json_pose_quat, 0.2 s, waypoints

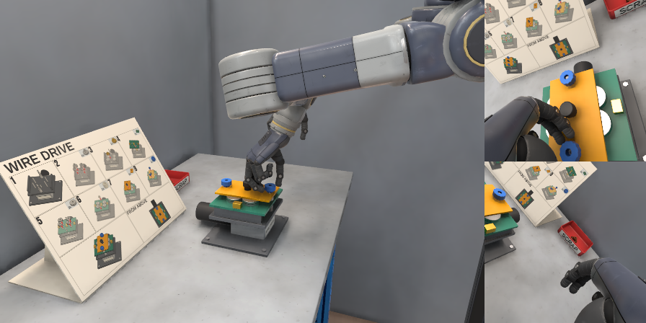R 443 -271 192, 0 0 -100, 94 34 0, 70, tips 15 5 124, 24 89 125, 7 89 125, -10 40 66, -21 39 60. L 423 -2 142, -20 -10 -97, -88 -42 23, 28, tips 16 -25 125, 24 -68 125, 6 -68 125, -10 -40 66, -22 -39 60. Base. Camera 190 797 486, 34 -88 -33, -93 -35 0
{"right": {"position": [0.443, -0.271, 0.192], "rotation": [0.001, 0.574, 0.819, 0.000], "gripper": 0.070, "thumb": [0.015, 0.005, 0.124], "index": [0.024, 0.089, 0.125], "middle": [0.007, 0.089, 0.125], "ring": [-0.010, 0.040, 0.066], "little": [-0.021, 0.039, 0.060]}, "left": {"position": [0.423, -0.002, 0.142], "rotation": [0.098, 0.841, -0.528, -0.058], "gripper": 0.028, "thumb": [0.016, -0.025, 0.125], "index": [0.024, -0.068, 0.125], "middle": [0.006, -0.068, 0.125], "ring": [-0.010, -0.040, 0.066], "little": [-0.022, -0.039, 0.060]}, "base": [0.000, 0.000, 0.000]}

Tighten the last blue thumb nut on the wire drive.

{"right": {"position": [0.443, -0.272, 0.192], "rotation": [-0.001, 0.578, 0.816, 0.002]}, "left": {"position": [0.422, -0.001, 0.141], "rotation": [0.109, 0.947, -0.299, -0.032], "thumb": [0.015, -0.025, 0.125], "little": [-0.021, -0.039, 0.060]}, "base": [0.001, 0.000, 0.000]}
